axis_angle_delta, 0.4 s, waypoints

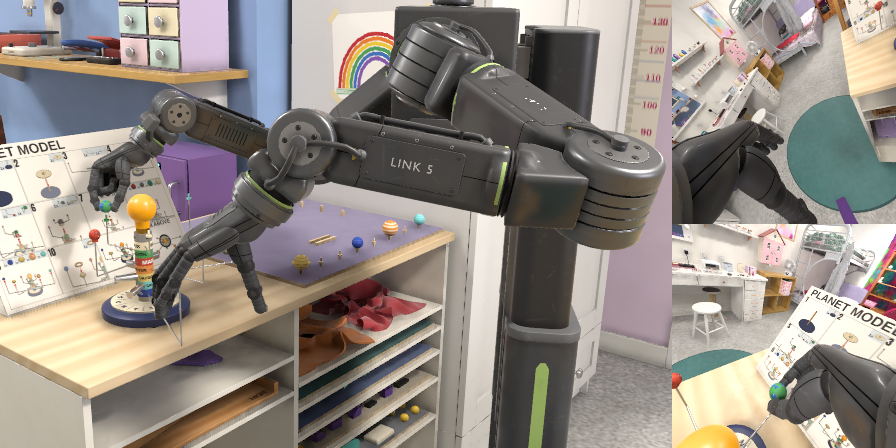R 623 -26 181, -1 43 -90, 100 -2 -2, 8, tips 13 26 105, 13 55 105, 5 37 55, -8 35 49, -18 34 44. L 287 472 216, 0 0 -100, -99 -17 0, 81, tips 13 10 103, 18 -89 104, 3 -90 105, -11 -90 102, -24 -88 86. Base. Camera 57 1223 525, 13 -95 -27, -99 -14 2

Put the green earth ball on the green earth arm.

right position: 0.0 0.1 -0.6; rotation: 0.57 -0.59 -0.58 0.1; gripper: 0.0; thumb: 0.0 0.7 -0.2; index: 0.1 -0.7 -0.2; middle: 0.0 0.0 0.0; ring: 0.0 0.0 0.0; little: 0.0 0.1 -0.1
left position: 0.0 0.0 0.0; rotation: 0.94 -0.33 0.03 0.1
base: 0.0 0.0 0.0
